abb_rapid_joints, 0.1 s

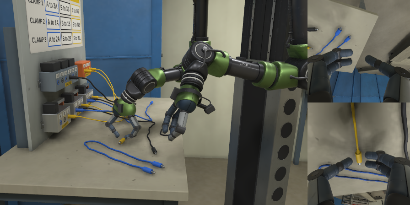R joints -20 -10 98 -34 -62 -105, 455 -130 17, 13 15 -98, -75 67 0, 26, tips 0 -22 130, 12 21 130, -12 21 130. L joints -16 -19 123 -39 -80 -87, 430 189 132, 37 -13 -92, 34 94 0, 26, tips 0 22 129, 12 -21 131, -12 -21 130. Torso joints 770. Base. Camera 764 797 405, -41 -88 -25, -91 43 1
T_ROB_R: MoveAbsJ [-19.6,-10.4,98.4,-33.7,-62.0,-105.1], vmax, fine, tool0;
T_ROB_R: g_MoveTo 25.6;
T_ROB_R: Set_thumb [0.0,-21.9,129.8];
T_ROB_R: Set_index [11.5,21.0,130.5];
T_ROB_R: Set_middle [-11.5,20.8,130.4];
T_ROB_L: MoveAbsJ [-15.8,-19.5,122.9,-39.0,-80.1,-86.9], vmax, fine, tool0;
T_ROB_L: g_MoveTo 26.1;
T_ROB_L: Set_thumb [0.0,22.3,129.4];
T_ROB_L: Set_index [11.5,-20.7,130.7];
T_ROB_L: Set_middle [-11.5,-21.1,130.2];
Set_torso [769.7];
Set_base [0.0,0.0,0.0];

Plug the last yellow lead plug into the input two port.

T_ROB_R: MoveAbsJ [-19.6,-10.2,95.9,-34.4,-60.2,-103.7], vmax, fine, tool0;
T_ROB_R: g_MoveTo 25.7;
T_ROB_R: Set_thumb [0.0,-21.9,129.7];
T_ROB_R: Set_index [11.5,21.1,130.4];
T_ROB_R: Set_middle [-11.5,20.9,130.3];
T_ROB_L: Set_thumb [0.0,22.3,129.3];
T_ROB_L: Set_index [11.5,-20.8,130.6];
T_ROB_L: Set_middle [-11.5,-21.2,130.2];
